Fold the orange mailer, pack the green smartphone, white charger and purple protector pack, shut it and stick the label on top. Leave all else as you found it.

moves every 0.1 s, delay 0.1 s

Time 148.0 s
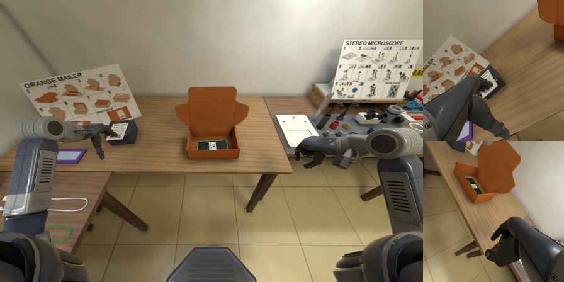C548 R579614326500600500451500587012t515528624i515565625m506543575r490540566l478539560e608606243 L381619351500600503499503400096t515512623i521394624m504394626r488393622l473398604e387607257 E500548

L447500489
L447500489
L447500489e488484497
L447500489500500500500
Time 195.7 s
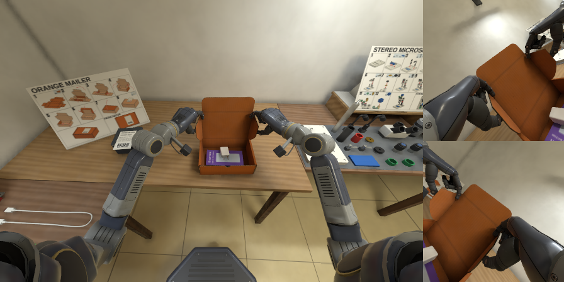C549 R541603364472576559464435567034t515513625i514580626m506543574r490540566l479539559e584624256 L485603366531576558461565435029t512484624i516425625m507456570r490459562l479460556e423627267 E500548

R494499496499518502500 L506500496499482498500m500500502
R496499497499512501500t503499499 L503500497499488499500
L501500498499495500500t503501500r500500501l500500501
Ri500501500 Li499497500m500500501
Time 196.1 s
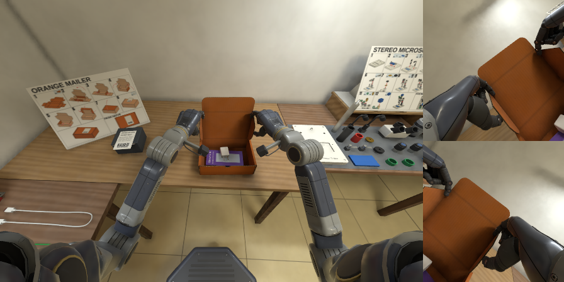C548 R540603364481576562478435573036t516512624i514581626m506543574r490540566l479539559e576628255 L486603365521576561474565428030t512485624i516423626m506456572r490459564l479461558e430629266 E500548

Rt502500500i501501500
R499500499 Lr500500501
hold
R500500499500497500500t501501501 L499500500500503500500
R502500500500490500500 L497500501500510500500
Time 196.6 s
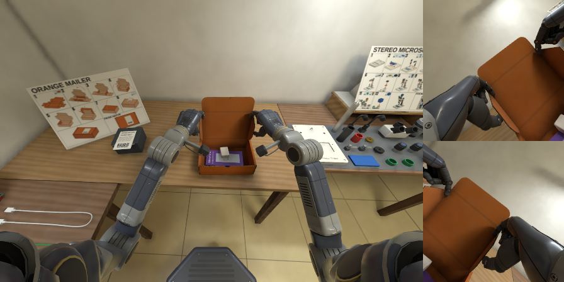C548 R540603364480576562476435572035t516512624i515581626m506543574r490540566l479539559e577628255 L486603365522576561473565429030t512485624i516423625m506456572r490459565l479461558e429629266 E500548

R504499501500484500500 L495499501500516500500
R505499502499482500500i500499500 L495499502499518500500l500500501
R505499502499481500500t500501500e531479509 L495498502499518500500
R505498502500481500500e525480511 L495498501500518499500
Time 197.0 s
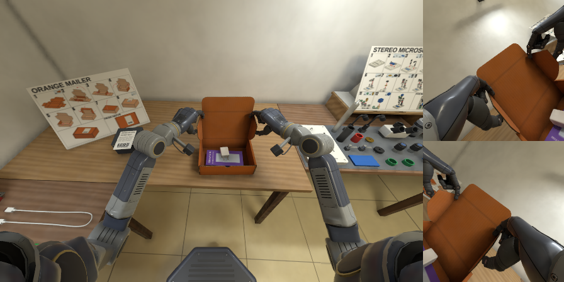C549 R542603365464577553456436563035t516512625i515581626m506543574r490540566l479539559e589620257 L484603366538577552453564439031t513486624i515422625m506456572r490459565l478461559e420625269 E500548

R505498501500482501500e518483513 L495498501500517499500
R504497500500482501500 L496498500499518500500
R505491499500484500500 L493490497499516500500
R510482495500488500500t500501500 L487477492500510499500t501500500
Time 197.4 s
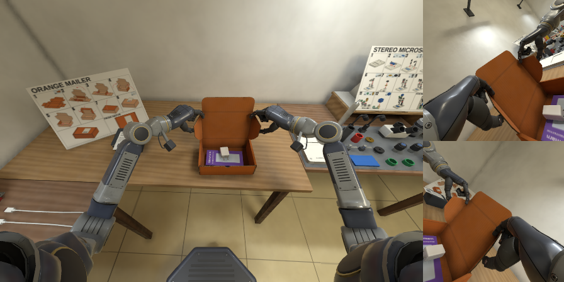C549 R544600364452577542442436550035t516512625i515581626m506543574r490540566l479539559e596613263 L482600365549577541440564452033t514486624i515421625m506456572r490459565l478461559e411619274 E500548

R515476492498492501500t500501499 L487467489500503499500t501489499i500508499e485486508
R519475492495495500500 L495463489499496500500t502480497i502518497m500500498r500500498l501500498e486484512
R519482496491497500500 L506464493498490502500t503471494i503526494m500500497r500500497
R514493501489498500500 L513472499497488502500t502474492i503524492m500500497l501500497
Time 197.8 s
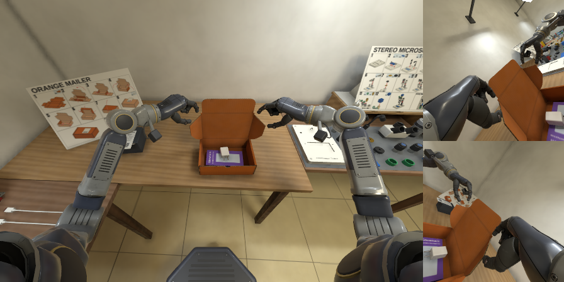C548 R552592362449580531439440552034t516513624i515581626m506543574r490540566l479539559e602605268 L481585362545578543444562446000t517463621i517442621m507456570r490459563l479461557e406612280 E500548

R506499503493499500500t499499501 L509486501t499507503i498494503m500500504r500500503l500500502
R501500501 Lt499508504i498493504m500500504r500500503
L499499499t499515505i498487505m500501503l500500502
Lm500500501r500500501l500500501
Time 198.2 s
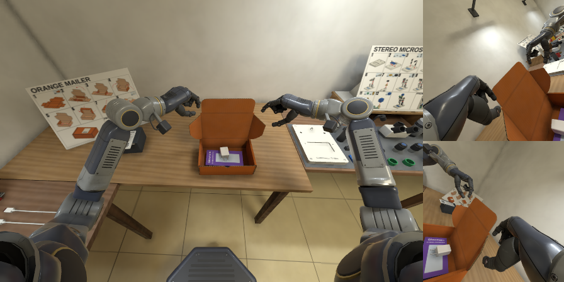C549 R553592362448581527438443554035t515512625i515581626m506543574r490540566l479539559e603602269 L482583362543579544446561443007t516469624i516437625m507457573r490459565l479461559e406610283 E500548

hold
hold
R502501501497499500500 L505494500499497501500
R505502504491498500500 L512486501498491501500
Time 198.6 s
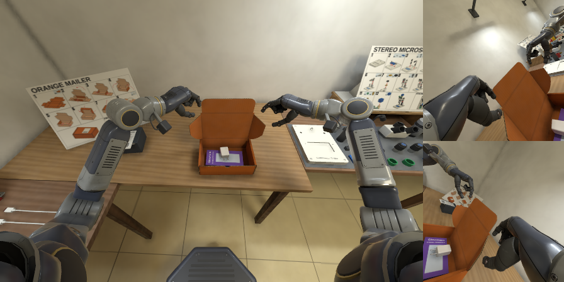C549 R554593363448582524438445555035t515512625i515581626m506543574r490540566l479539559e603602270 L484581363541580544447560440015t515474625i515433626m507457574r491460566l479461559e407609285 E500548

R507502506488497500500 L516480502499488501500
R508503506487497499500 L517478503499487502500
R509505507486496499500 L520478504498486502500
R511506509484496500500 L525478505497484502500
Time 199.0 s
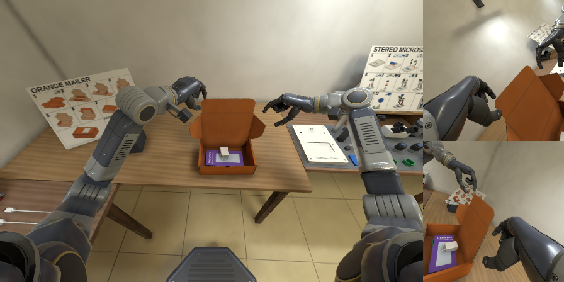C549 R557594365448585506435455561035t515512625i515581626m506543574r490540566l479539559e604594278 L491573365531582549457558430015t515474625i515433626m507457574r491460566l479461559e413601297 E500548

R512507510483496500500 L532482508497483502500
R512507510483496499500 L539489511496483502500e543467533
R508505507487497499500 L540498512496484502500e545473525
R503501502 L537505511497485501500e544479517
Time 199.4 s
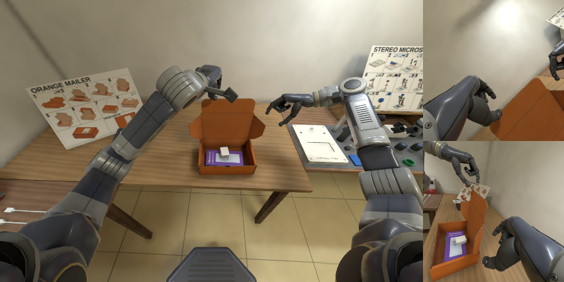C549 R562598368448583483431471566035t515512625i515581626m506543574r490540566l479539559e601584288 L506569369515586549475552418015t515474625i515432626m507457574r491460566l479461559e431588310 E500548

L525513507498490501500
L510520502499496500500
L501526499
L498526499
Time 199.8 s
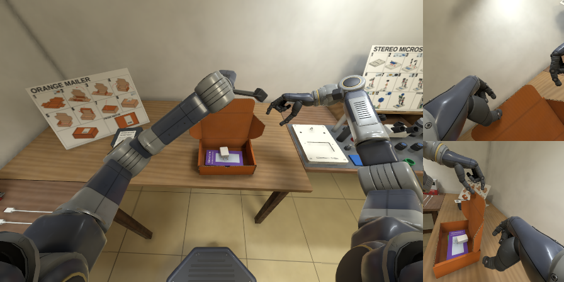C549 R562597368448584482431471567035t515512625i515581626m506543574r490540566l479539559e601583288 L513577371510587549482550415015t515474625i515432626m507457574r491460566l479461559e438589311 E500548

L499519499
hold
L499501498
Lt500497500i500502500
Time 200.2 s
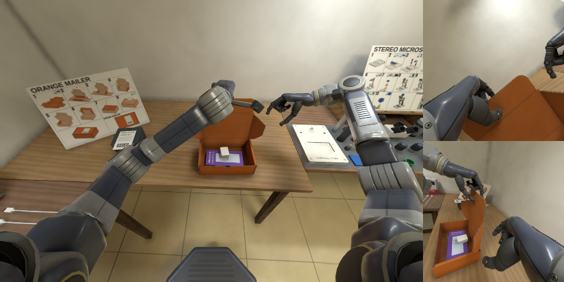C549 R562598368448584482431471567035t515512625i515581626m506543574r490540566l479539559e601583288 L513582371511587549482550415015t515474625i515432626m507457574r491460566l479461559e437592309 E500548

Lt500493500i500506500
hold
Lt499494500i500506500
Lt499494500i500506500
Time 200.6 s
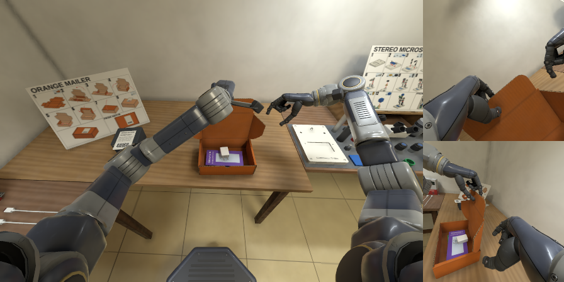C549 R562598368448584482431471567035t515512625i515581626m506543574r490540566l479539559e601583288 L513582371511587549482550415005t515468625i516438626m507457574r491460566l479461559e437592309 E500548

Lt500495500i501506500
Lt500494500i501507500
Lt500498499i500503499
Lt501487495i502512495m500500499r500500499l500500499
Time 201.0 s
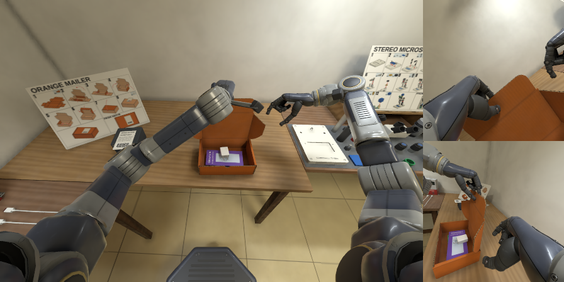C549 R562598368448584482431471567035t515512625i515581626m506543574r490540566l479539559e601583288 L513582371511587549482550415000t515465626i516443627m507457574r491460566l479461559e437592309 E500548

Lt503476490i504522490m500500497r500500497l500500497
Lt504470486i505525487l501500497
Lt503472487i504522489m500500497r499500497
Li504522489m500500497r499500497l501499498
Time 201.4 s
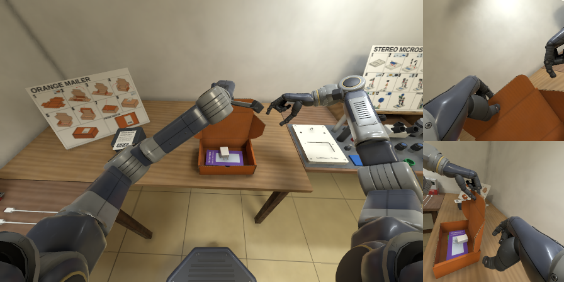C549 R562598368448584482431471567035t515512625i515581626m506543574r490540566l479539559e601583288 L513582371510587548482549415000t516461624i517447624m507457571r490460562l479461556e437592309 E500548

L499499495506500499500m500500497l500500498
L499501488513500498500m500500497r500500497l500500498
L498504483518500497500m500500497r500499497l500500498
L498506482519500496500e485526481
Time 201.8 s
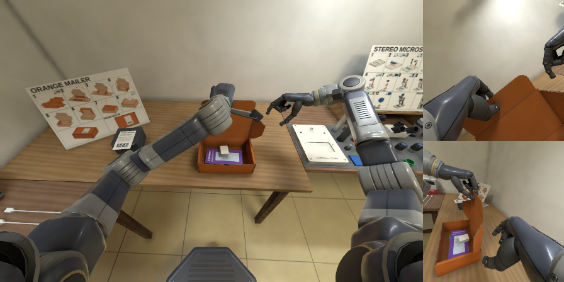C549 R562598368448584482431471567035t515512625i515581626m506543574r490540566l479539559e601583288 L513583368513578562484563424000t515461624i517447624m507456567r490459559l479460554e434599305 E500548

L498509483519500496500m500500497r500499497l500499498e486526478
L499513484519500496500e487528475
L499517487519500496500e488528473
L499521490518500496500i505523488m500499498r500499499l500499499e489527471
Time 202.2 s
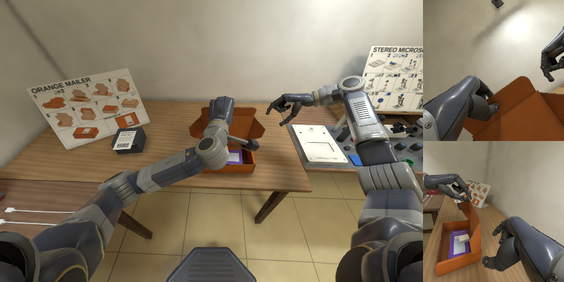C548 R562598369448584482431471567035t515512625i515581626m506543574r490540566l479539559e601583289 L513585362517556581489583445000t515459623i517446625m507456565r490459557l478459552e428610296 E500548

L499525493518500496500t504476489i505524488e491523472
L499527496518500497500t504480490i505526487r500499499l500499499e492518477
L499529501518500497500t503483492r500499499e495512484
L500531505517500497500e498506492
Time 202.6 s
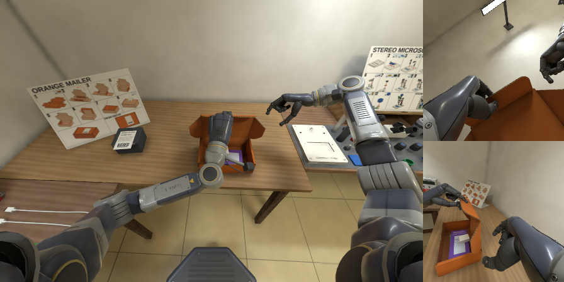C548 R562597369448584482431471567035t515512625i515581626m506543574r490540566l479539559e601583289 L513592360520529594494596472000t515455622i516443625m507455563r490458556l478458551e425618286 E500548

L500530508517500497500e503500501
L500527510517500497500i505526488
L500516506507500499500t502490496i502513495
L500501500492500502500t500499500i500501500
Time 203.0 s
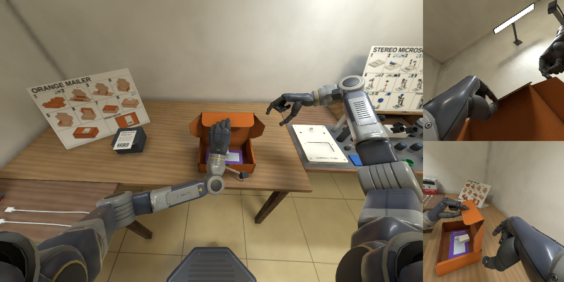C548 R562598369448584482431471567035t515512625i515581626m506543574r490540566l479539559e601583289 L513599362521506598499600495000t514457623i516442626m507455563r490457556l478458551e427617287 E500548

L499489495482499503500t501501500i501500499
L499482492480500504500t500503500i500500499
L499479488482500504500t500504500i500499499
L499477483484500503500t500507501i499497500m500500502r500501502l500501501
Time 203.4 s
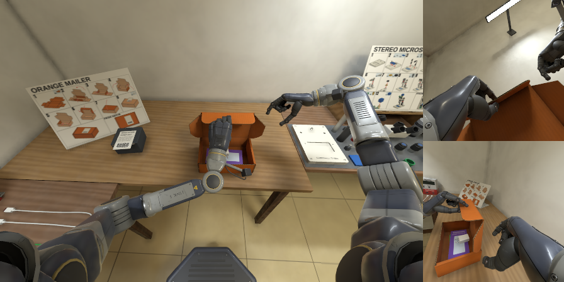C549 R562598368448584482431471567035t515512625i515581626m506543574r490540566l479539559e601583289 L513593358520532593494595469000t514460623i516439626m507455563r490457556l478458551e426620283 E500548

R499499499 L496477477486501503500t500512501i499492499m500500504r500502504l501502504
L488479471488503504500t501519501i500483499m500501504l500501503e494498500
L475486477489506504500t501522501i500482500m499501507r500501506l501501505e479497494
L463493490488509504500i500488500m499501507e462493489
